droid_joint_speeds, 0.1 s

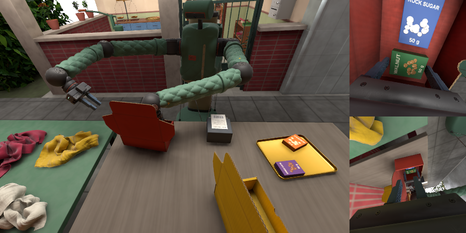R joints 105 49 -103 63 144 -83 -80, 939 -401 194, -2 71 -70, -100 -2 0, 30. L joints 93 9 -95 65 95 -87 -34, 927 -97 27, 0 0 -100, -100 -1 0, 95. Torso joints 459. Base. Camera 1466 176 635, -74 -23 -63, -25 97 -6

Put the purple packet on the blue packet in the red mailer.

[0.00, 0.00, 0.00, 0.00, 0.00, 0.00, 0.00, 0.73, 0.05, 0.00, 0.04, -0.01, 0.02, -0.07, -0.01, 0.14, 0.001, 0.000, 0.000, 0.00]
